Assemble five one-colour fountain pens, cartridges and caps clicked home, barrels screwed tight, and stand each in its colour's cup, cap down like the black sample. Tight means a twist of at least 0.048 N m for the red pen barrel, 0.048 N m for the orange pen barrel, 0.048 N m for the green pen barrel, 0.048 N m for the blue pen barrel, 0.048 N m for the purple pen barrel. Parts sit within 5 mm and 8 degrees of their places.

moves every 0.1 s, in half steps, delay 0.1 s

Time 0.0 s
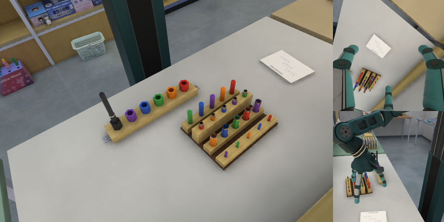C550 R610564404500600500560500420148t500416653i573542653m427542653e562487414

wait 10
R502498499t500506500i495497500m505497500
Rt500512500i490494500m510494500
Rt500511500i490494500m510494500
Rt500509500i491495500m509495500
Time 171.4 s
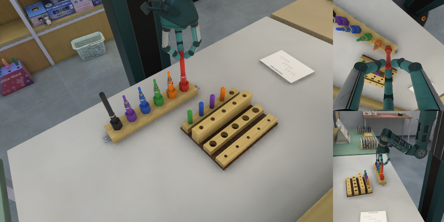C550 R500592381500600501572499570015t500484652i514508652m487507652e483562446

R498500501500404500500m497502500
R498500501499404498500t500499500i501501500
R500500500497410499500t500502500i499499500m502499500
R502498499497440499500t500504500i497498500m504498500
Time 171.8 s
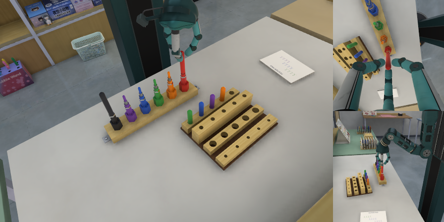C550 R500592381500600501510499600020t500482652i516509652m484509652e480562454

R500498500499474498500
R500500500t500499500i500500501m501500500
R500500500500506500500t500504498i495497497m506497497
R500500500500538500500t500510496i488493493m512493493
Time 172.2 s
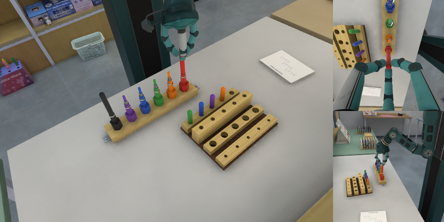C550 R500592381500600500491500600014t500484652i514508652m487507652e480562455

R498500501500574500500t500515493i482490489m518490489
R500500500500594500500
R501500497500598500500
R501500497501596502500
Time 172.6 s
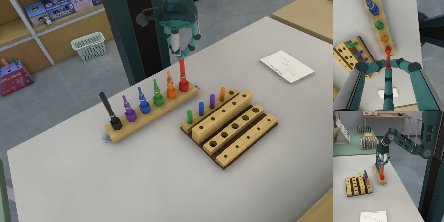C550 R500592381501600500543500590009t500487651i511507651m490506651e481562449

R502500499501590502500t500510495i488493493m512493493
R500500500501560502500t500503499i496498498m504498498
R500500500500526500500t500499500i501500500m499500500
Rt500499500
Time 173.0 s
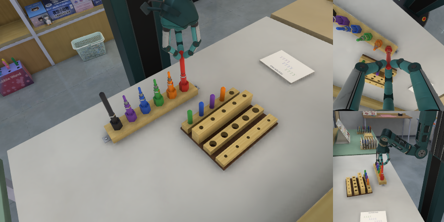C550 R500592381500600500583500556010t500486652i512507651m489506651e485562442

Rt500498500i501501500m499501500
Rt500498500i502501500m498501500
hold
hold
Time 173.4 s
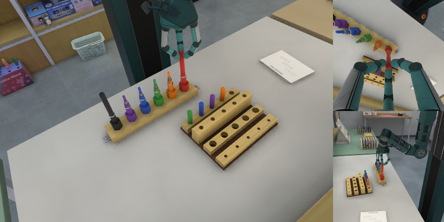C550 R500592381500600500584500555015t500484652i514508651m487507651e485562442

R500500500500462500500t500498500m498501500
R500500500500422500500i501501501m497502501
R499498503500404500500i502501501
R499498503500404500500t500499501
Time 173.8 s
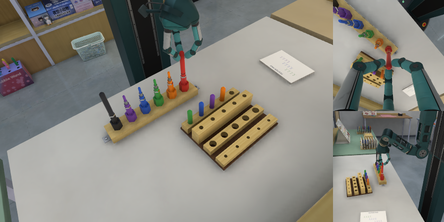C550 R500592380500600501559499581019t500482652i515509652m485509652e482562448

R500500500500404500500
R501500497499410498500t500502500i498499500m502499500
R499500498497440499500t500505500i496498500m504498500
R500500500497474499500t500505500
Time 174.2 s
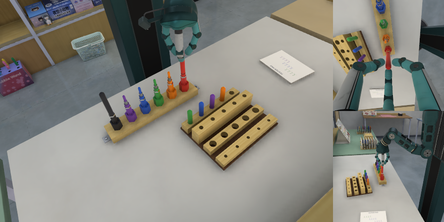C550 R500592380500600501496499600019t500482652i515509652m485509652e480562455

Rt500502499i497498499m503498499
R500500500500506500500t500507496i491495495m509495495
R498500501500540500500t500510495i487493493m513492493
R500500500500574500500t500512494i485491491m515491491
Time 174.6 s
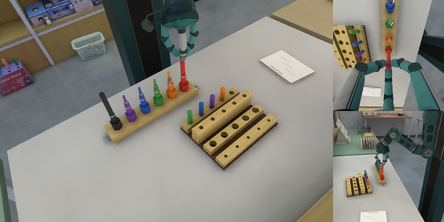C550 R500592381500600500495500600010t500487651i512507651m488507651e480562455

R500500500500592500500t500513494i484491490m517490490
R502500499500596500500i484490490
R502498499500598500500
R502498499500592500500t500509495i488493493m512493493
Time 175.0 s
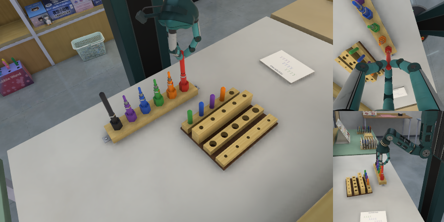C550 R500592381500600500558500581008t500488651i511506651m489506651e483562447

R499500498501560502500t500503499i496498498m504498498
R500500500501526502500t500499500i501500500m499500500
Rt500499500i501501500
R500500500502494499500t500498500i501501500m499501500
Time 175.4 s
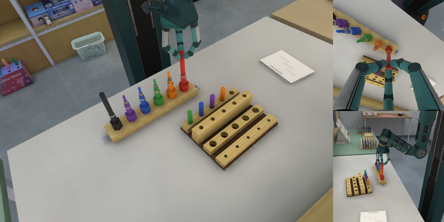C550 R500592381500600499584500554012t500486652i513507652m488507652e485562442

R500500500502460499500t500498500i502501500m498501500
R500500500500424500500t500498499m498501499
R498500501500406500500
R498500501500404500500t500498500i501501500m498501500
